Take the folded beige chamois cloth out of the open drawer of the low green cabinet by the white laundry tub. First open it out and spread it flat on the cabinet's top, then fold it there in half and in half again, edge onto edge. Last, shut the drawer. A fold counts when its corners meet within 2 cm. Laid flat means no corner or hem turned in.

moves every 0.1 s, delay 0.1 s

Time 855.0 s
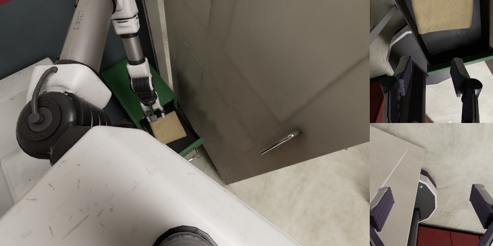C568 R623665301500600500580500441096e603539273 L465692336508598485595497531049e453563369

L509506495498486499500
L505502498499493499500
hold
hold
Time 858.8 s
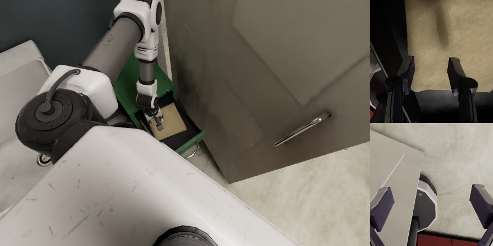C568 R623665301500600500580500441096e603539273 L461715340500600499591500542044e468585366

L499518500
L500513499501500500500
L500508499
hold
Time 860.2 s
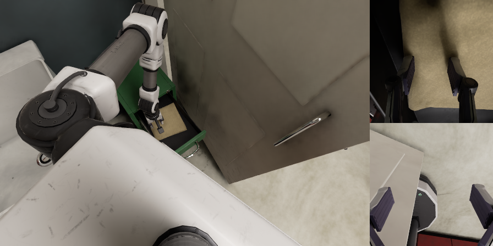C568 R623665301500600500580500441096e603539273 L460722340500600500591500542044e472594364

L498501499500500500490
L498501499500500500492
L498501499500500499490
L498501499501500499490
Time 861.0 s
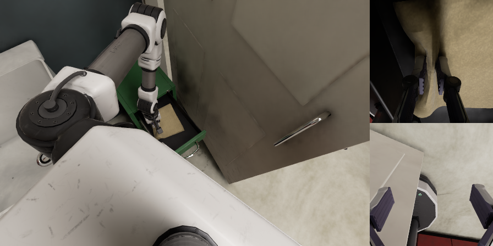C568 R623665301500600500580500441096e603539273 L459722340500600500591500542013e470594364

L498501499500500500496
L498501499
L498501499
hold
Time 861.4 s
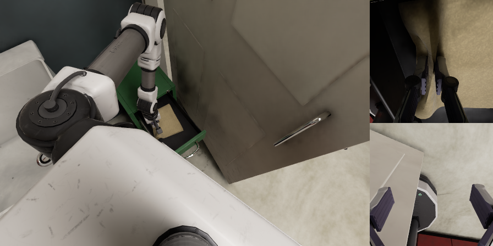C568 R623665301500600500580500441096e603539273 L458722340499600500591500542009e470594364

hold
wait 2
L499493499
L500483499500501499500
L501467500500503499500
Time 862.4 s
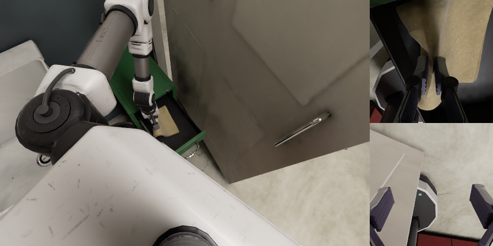C568 R623665301500600500580500441096e603539273 L459705340501600500595499532009e462578368

L509465512501537499500
L507473515502539499500
L505479516502540499500
L501485517503540500500
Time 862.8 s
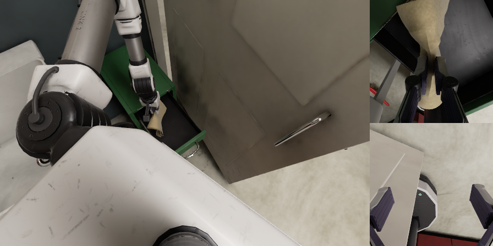C568 R624665301500600500580500441096e603539273 L463690345502600501599498484008e454562369

L496490520503540500500
L489496525504537500500
L482502528505532500500
L476508529505523500500
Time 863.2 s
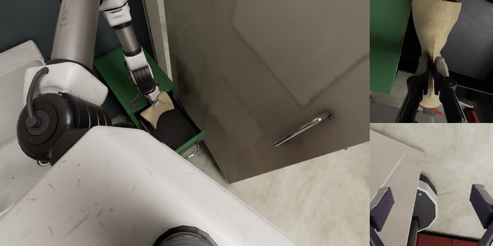C568 R623665301500600500580500441096e603539273 L461686354504600504577499436005e443557368

L474512530505515499500
L473512530506509498500
L473510530506507498500
L473507530506508497500
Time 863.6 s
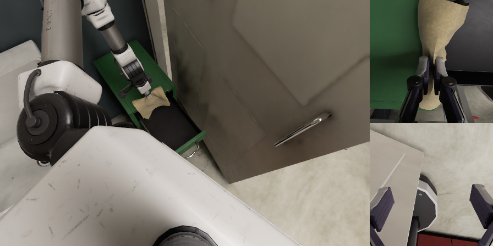C568 R624665301500600500580500441096e604539273 L452691366508599509559502419005e429560366

L474504531506511496500
L475502531504515495500
L478501531501518495500
L484500529498523497500
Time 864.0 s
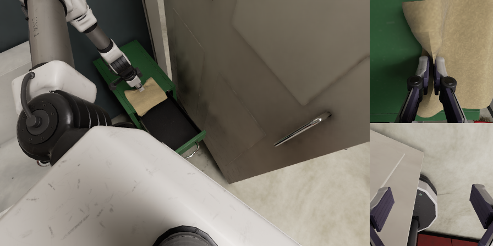C568 R624665301500600500580500441096e604539273 L441694379515598513546505412005e417564363

L489499526497528500500
L492499525498533504500
L495498526500537506500
L500499526502539507500
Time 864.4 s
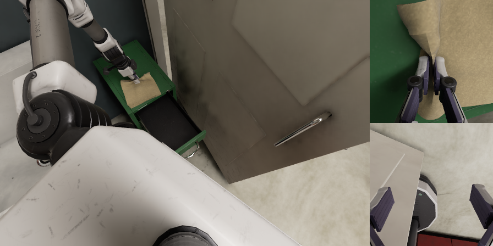C568 R624665301500600500580500441096e604539273 L436694390520598503511501401005e419566363

L505498526503540508500
L511499525504537507500
L516499525504535506509
L519499523504528505500
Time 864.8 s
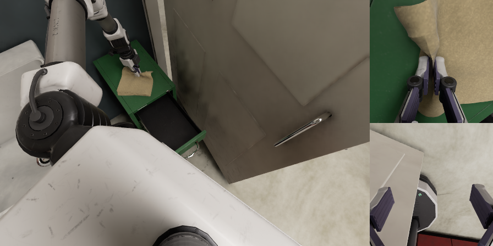C568 R624665300500600500580500441096e604539273 L437694401510599498458502409005e431569367

L520499521503521504512
L519499517502513504500
L518498514501507503527
L512490508501501502500
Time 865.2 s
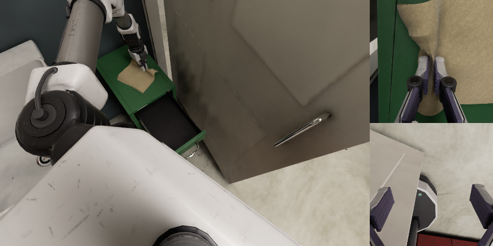C568 R624665300500600500580500441096e603539273 L445694410503600499431501427005e443573369

L504481502501496501523
L494475495501488501500
L486475489500480500503
L480482484500472500500
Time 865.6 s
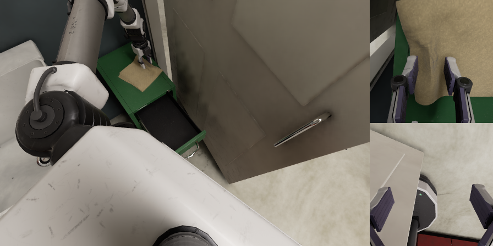C568 R623665300500600500580500441096e603539273 L447689411501600500435500424035e443568369

L476491481499465500503
L475498480499461501500
L475500480499460501503
L474500479500460501500
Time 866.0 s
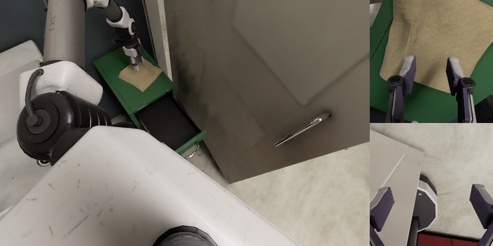C568 R624665300500600500580500441096e604539273 L438685405501600500474500403041e431561367

L474499479500460500503
L475499479499461500500
L477499480499463500500
L482499484499471501500
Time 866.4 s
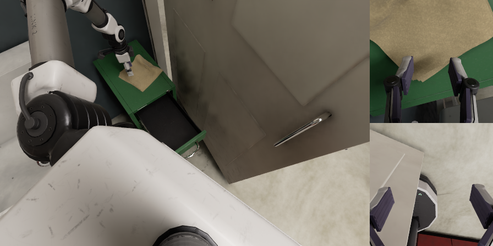C568 R624665300500600500580500441096e604539273 L428685398501600500529499404047e418560363

L488499488500479501500
L493499494501489501500
hold
hold
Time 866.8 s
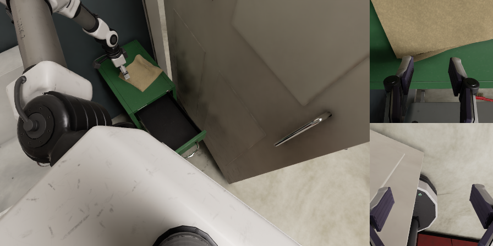C568 R624665301500600500580500441096e604539273 L422686393501600500557500418047e410561359

hold
hold
L500498497
L500497496
hold
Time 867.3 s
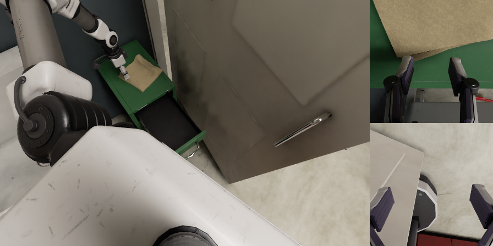C568 R624665300500600500580500441096e604539273 L422686393500600500557500418047e410561359

hold
hold
L498501498500494500500
L495505497500488500496
L492511496500483500500
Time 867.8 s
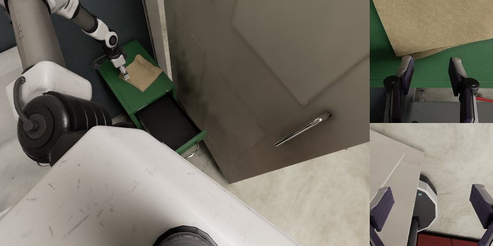C568 R624665301500600500580500441096e604539273 L422686393501600500559500419047e409561359

L491514496500481500500
L493516497500486500500
L497515498500492500500
L499512498
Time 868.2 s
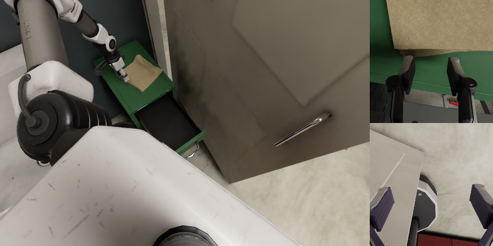C568 R624665300500600500580500441096e604539273 L419692392501600500576499435043e412565361

L500507498
L500503498
hold
hold
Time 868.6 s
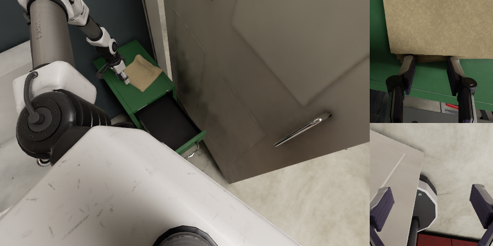C568 R624665300500600500580500441096e604539273 L418696392501600500577499437043e416568362

hold
hold
hold
L501497499
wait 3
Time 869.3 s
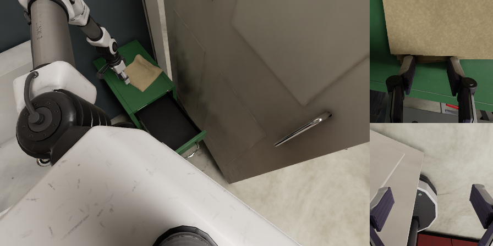C568 R624665300500600500580500441096e604539273 L419696392501600500577499436043e417568363

L500499498
L501501499
L501502499
L501502499
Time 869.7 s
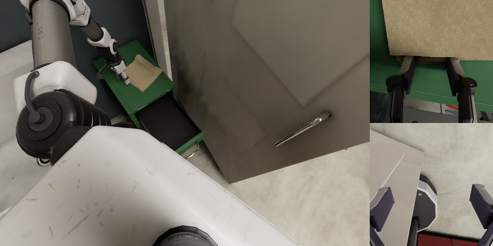C568 R624665301500600500580500441096e604539273 L419697392501600500577499437043e417569363

hold
L500500498
L501499499
L503499500500501500500
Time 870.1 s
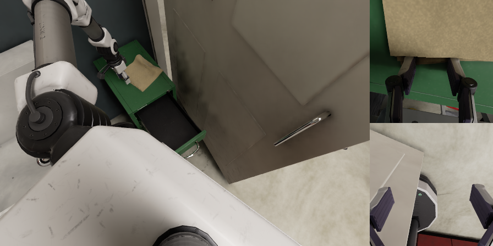C568 R624665301500600500580500441096e604540273 L419697393500600500577500437043e418569364

L505499503500502500500
L508499507
L512499512499503500500
L515499516500504500500
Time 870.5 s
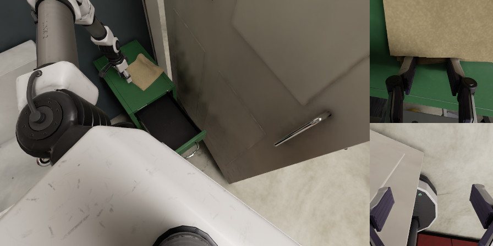C568 R624665301500600500580500441096e604539273 L421697396500600500576500435043e420569364

L517499518500504500500
L517499519500504500500
L518499519500504500500
L518499519500505500500
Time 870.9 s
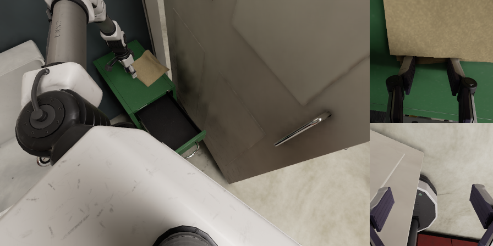C568 R624665301500600500580500441096e604539273 L427696403500600500572500431043e429571367

L518499519500505499500
L518499520500505499500
L518499520500504500500
L518500519500504500500
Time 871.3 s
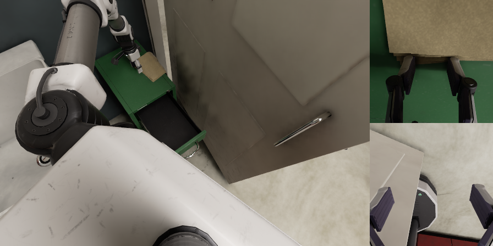C568 R624665301500600500580500441096e604539273 L434696411500600500568500426043e437575368

L518500519500504500500
L517499519500504500500
L516500518500504500500
L514500515501503500500
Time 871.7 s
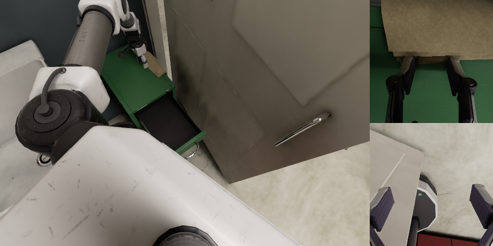C568 R624665301500600500580500441096e603539273 L441696420500600500564500423043e445581368

L511500511501503500500
L507500507
L504500503
L501500500
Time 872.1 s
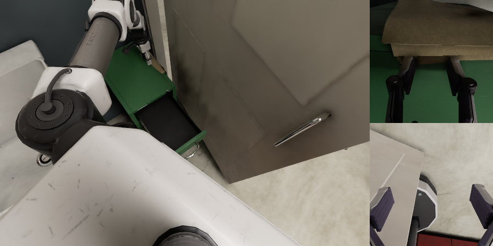C568 R623665301500600500580500441096e603539273 L445696424500600500561500421043e449587368

hold
hold
hold
hold
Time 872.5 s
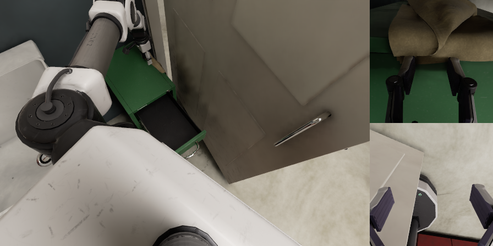C568 R624665301500600500580500441096e603539273 L446696425500600500561500421043e449587368

hold
hold
hold
hold
